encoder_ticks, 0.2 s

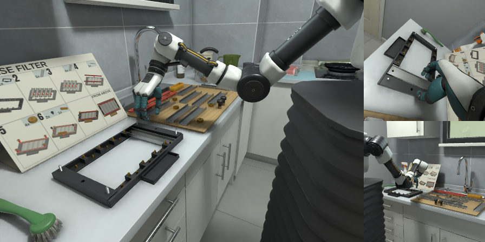R joints 34 13 86 45 -98 -52, 549 -220 85, 0 0 -100, 47 88 0, 44, tips 15 17 124, 24 76 125, 7 76 125, -10 40 66, -21 39 60. Torso joints 356. Base. Camera 341 399 359, 15 -89 -43, -99 -15 -2
2435,2196,3032,2565,932,1456,44,15,17,124,24,76,125,7,76,125,-10,40,66,-21,39,60,356,0,0,2048

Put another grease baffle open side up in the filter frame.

2381,2281,3088,2603,992,1559,44,15,17,124,24,76,125,6,76,125,-10,40,66,-21,39,60,356,0,0,2048
